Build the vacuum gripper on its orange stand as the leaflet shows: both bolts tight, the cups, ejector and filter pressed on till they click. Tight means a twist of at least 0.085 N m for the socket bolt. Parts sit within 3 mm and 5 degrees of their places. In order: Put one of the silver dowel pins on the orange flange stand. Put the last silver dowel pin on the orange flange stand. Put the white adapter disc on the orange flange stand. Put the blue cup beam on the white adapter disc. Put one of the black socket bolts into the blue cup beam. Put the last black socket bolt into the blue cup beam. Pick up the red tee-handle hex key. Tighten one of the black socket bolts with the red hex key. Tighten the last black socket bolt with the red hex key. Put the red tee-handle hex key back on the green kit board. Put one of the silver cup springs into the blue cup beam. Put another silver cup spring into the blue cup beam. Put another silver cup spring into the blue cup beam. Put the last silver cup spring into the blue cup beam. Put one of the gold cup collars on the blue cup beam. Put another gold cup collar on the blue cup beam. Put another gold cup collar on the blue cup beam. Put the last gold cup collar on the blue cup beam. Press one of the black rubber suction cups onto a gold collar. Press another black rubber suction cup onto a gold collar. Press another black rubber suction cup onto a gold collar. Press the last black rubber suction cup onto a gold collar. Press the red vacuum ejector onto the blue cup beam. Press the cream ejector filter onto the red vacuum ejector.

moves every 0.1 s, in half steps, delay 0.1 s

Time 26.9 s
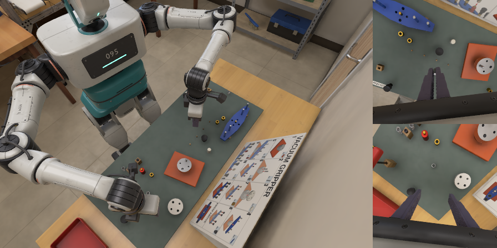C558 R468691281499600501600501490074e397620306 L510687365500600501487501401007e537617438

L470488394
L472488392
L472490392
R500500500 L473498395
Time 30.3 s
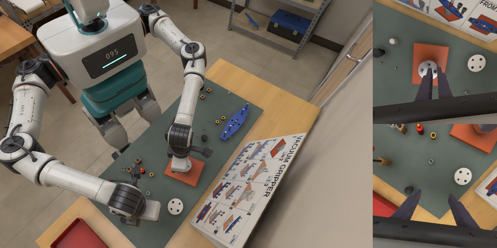C558 R468692279500600500599500487074e398621306 L498697323500600500487500401020e508625398

L500498500
L500486500
L502468502
L513446512502494500500
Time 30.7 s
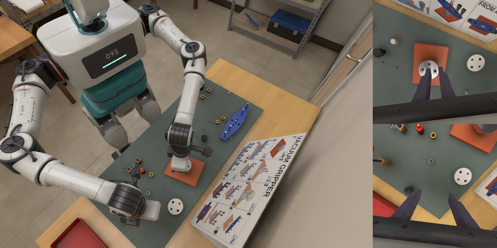C558 R468692279500600500599500487074e398621306 L498695323500600499487499401020e508625398

R504502501 L529440528502486500500
R518506508 L550462548500476500500
R536512517502500500500 L565490563500468500540
R561522527 L571504570500464502540
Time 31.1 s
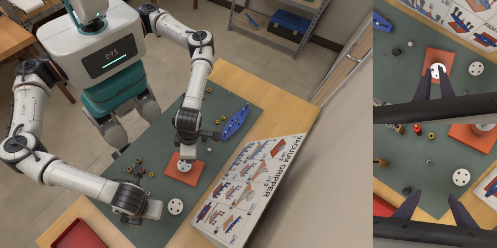C558 R471693280500600500599500487074e400622306 L506686331501600500501500400020e515619404

R582532537 L571506570500464502540
R589538542 L571506570502464500536
R580542538 L571506570502464500500
R547542520 L571506570500466500500
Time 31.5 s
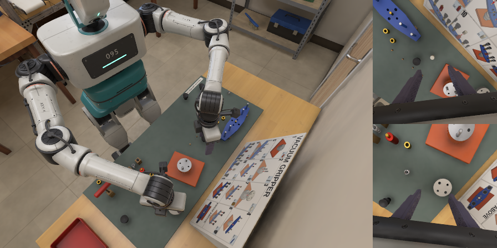C558 R488700288500600501599501487074e416626314 L522687346501600500528500404070e528618419

R518538506 L571506570500466500500
R504522499 L569506571502464502500
L569506571502464502500
L571508570502464500500e519498566
